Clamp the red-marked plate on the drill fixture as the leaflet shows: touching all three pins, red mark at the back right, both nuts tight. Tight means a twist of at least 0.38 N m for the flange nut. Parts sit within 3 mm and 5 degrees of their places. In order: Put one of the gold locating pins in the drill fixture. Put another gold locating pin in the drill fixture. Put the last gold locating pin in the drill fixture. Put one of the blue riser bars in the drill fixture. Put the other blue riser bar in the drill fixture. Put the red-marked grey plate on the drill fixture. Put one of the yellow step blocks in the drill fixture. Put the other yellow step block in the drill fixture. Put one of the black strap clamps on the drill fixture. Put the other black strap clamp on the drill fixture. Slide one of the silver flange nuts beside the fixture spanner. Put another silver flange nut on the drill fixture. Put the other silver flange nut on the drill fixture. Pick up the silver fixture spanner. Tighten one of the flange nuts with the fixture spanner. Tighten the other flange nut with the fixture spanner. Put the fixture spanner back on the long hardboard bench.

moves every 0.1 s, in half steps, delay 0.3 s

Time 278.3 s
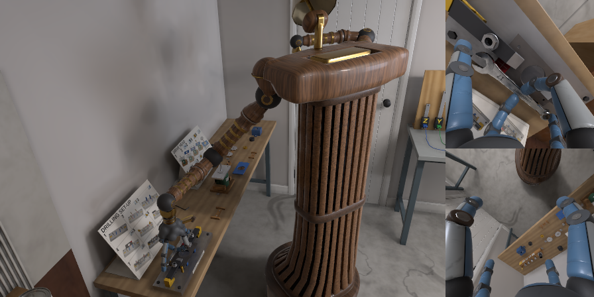C527 R604667773501600500406501533196t500390679i609500679m500609679r391500679e708599773 L417785547500600500594499465014t500517663i628500672m500483662r381500676e468712638

L502498499i514500490r485500491
Li512500490r483500489
Li508500493r485500489
Li505500496r489500491
Li508500493
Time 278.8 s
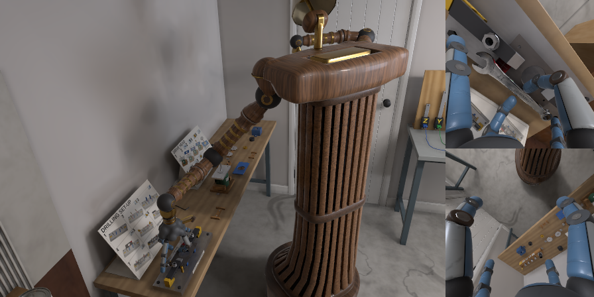C527 R604667773501600500406501533196t500390679i609500679m500609679r391500679e708599773 L417785547501600499594499466027t500523663i638500664m500477662r368500669e468712638

L502494499i505500496r497500497
L504470498i503500497r498500498
L504446498
L502438499i502500498e483482511
L502442499i504500496e482482509
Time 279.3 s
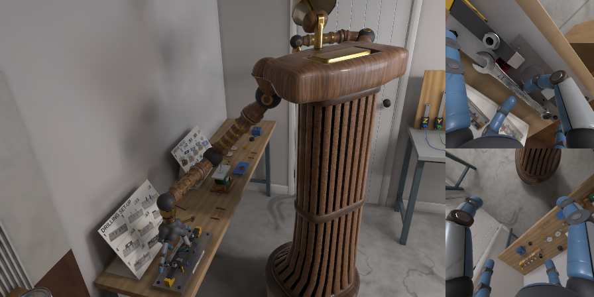C527 R604667773501600500406501533196t500390679i609500679m500609679r391500679e708599773 L417784547501600500594499466027t500523663i645500658m500476662r355500659e468712638

L503462501e489490506
hold
hold
hold
Lt500501501m500499501
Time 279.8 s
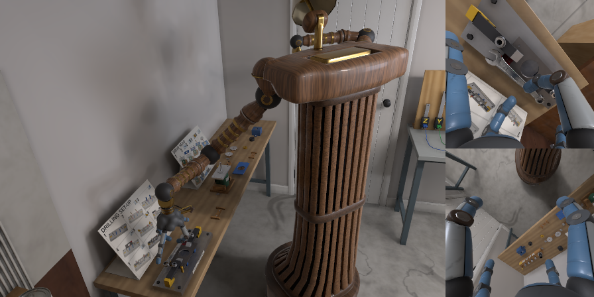C527 R604667773501600500406501533196t500390679i609500679m500609679r391500679e708599773 L418771548500600499594500466027t500523663i643500660m500476662r354500657e464708640

L502498499t500511508i499500501m500490508r505500504
Lt500536517i487500509m500468517r516500512
Lt500561519i476500515m500434518r528500518
Lt500566509i474500515m500429509r530500517
Lt500546499i478500510r522500511
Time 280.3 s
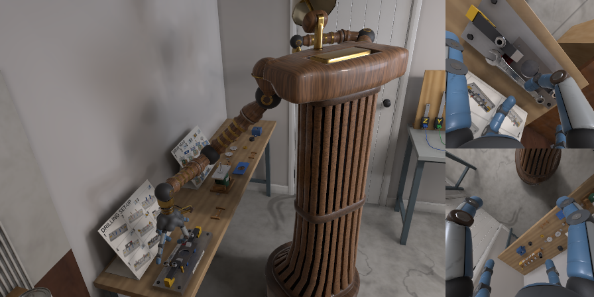C527 R604667773501600500406501533196t500390679i609500679m500609679r391500679e708599773 L417771548501600499594499466052t500537672i640500663m500465671r359500662e464708640

Lt500527495i487500505m500472495
hold
hold
hold
L503498494501480502500t500495500i496500500m500502500r503500500
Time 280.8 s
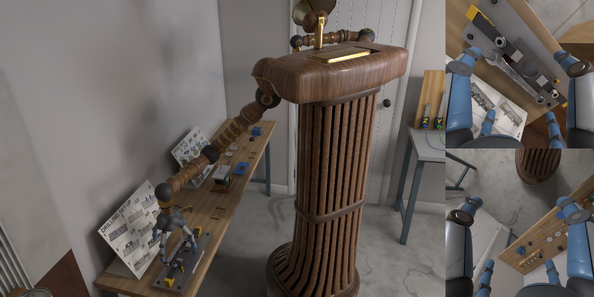C527 R604667773501600500406501533196t500390679i609500679m500609679r391500679e708599773 L417771548501600499594499466195t500608679i610500678m500392679r390500679e464708640

L503498489501458502500t500489500i491500500m500508500r509500500
L503498487500442500500t500488500i488500500m500512500r511500500
L503500485500434500500t500491500i488500500m500511500r511500500e473470505
L502500483500432500500t500494500i488500500m500511500r511500500e472466503
L502498483500432500500t500496500i488500500m500511500r511500500e475468499
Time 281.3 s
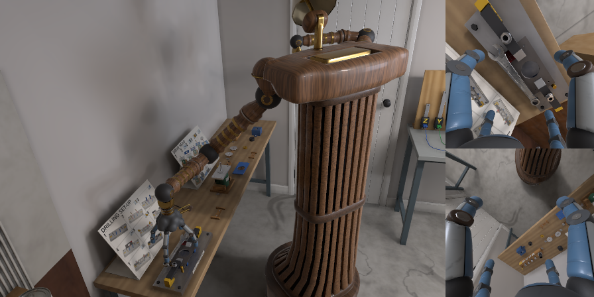C527 R604667773501600500406501533196t500390679i609500679m500609679r391500679e708599773 L418771546500600500600500494181t500599679i601500679m500399679r399500679e461705640

L505498484500432500500t500496500i488500500m500511500r511500500e477472499
L505500484499432498500t500494500i488500500m500511500r511500500e477472499
L503500485499432498500t500493500i488500500m500511500r511500500e478472496
L502498483498432501500t500492500i488500500m500511500r511500500e479472495
L502498483498432501500t500491500i488500500m500511500r511500500e479472495
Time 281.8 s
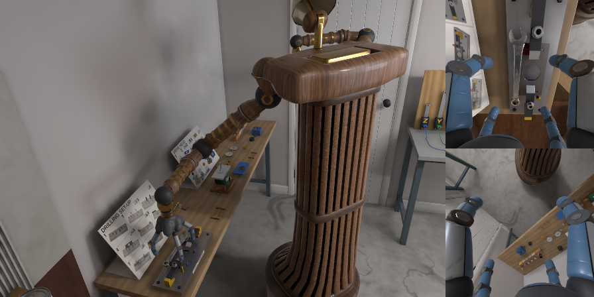C527 R604667773501600500406501533196t500390679i609500679m500609679r391500679e708599773 L418771542500600500586500552158t500592679i584500679m500414679r413500679e455698639

L503498485500430500500t500491500i488500500m500511500r511500500e480472492
L503498485500430500500t500491500i488500500m500512500r512500500e481472490
L505498484500432500500t500491500i488500500m500512500r512500500e483474489
L505500484500432500500t500491500i488500500m500512500r512500500e484474490
L503498485500432500500t500489500i488500500m500512500r512500500e486474489
